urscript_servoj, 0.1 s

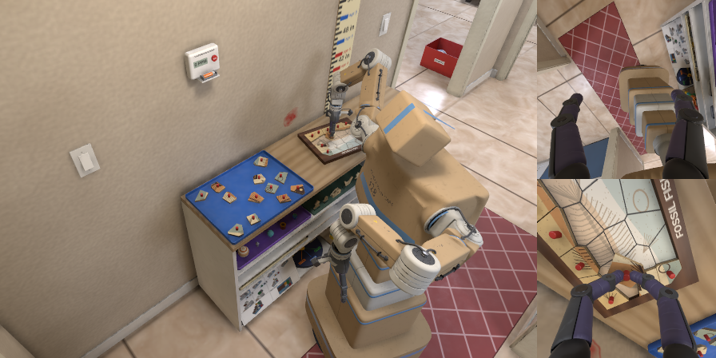R joints 43 139 -97 110 -37 19 0, -14 -653 76, 0 0 -100, 36 93 0, 6, tips 0 -12 145, 0 11 146. L joints 119 25 -98 112 -83 22 -94, 368 163 182, 1 0 -100, 0 -100 0, 126, tips 0 75 146, 0 -74 147. Torso joints 416. Base. Camera 787 724 1286, -23 -67 -70, -95 31 1
servoj([0.7452, 2.4324, -1.6953, 1.9268, -0.6376, 0.3402, -0.0027]) # right
rq_move(242) # right
set_thumb([0.000, -0.012, 0.145]) # right
set_index([0.000, 0.011, 0.146]) # right
servoj([2.0687, 0.4382, -1.7041, 1.9489, -1.4536, 0.3848, -1.6323]) # left
rq_move(0) # left
set_thumb([0.000, 0.075, 0.146]) # left
set_index([0.000, -0.074, 0.147]) # left
set_torso([0.416])
set_base([0.000, 0.000, 0.0000])

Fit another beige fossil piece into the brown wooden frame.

servoj([0.7919, 2.4569, -1.7938, 1.8319, -0.6284, 0.3914, 0.0453]) # right
rq_move(255) # right
set_thumb([0.000, -0.002, 0.141]) # right
set_index([0.000, -0.002, 0.140]) # right
servoj([2.0687, 0.4373, -1.7045, 1.9484, -1.4539, 0.3846, -1.6322]) # left
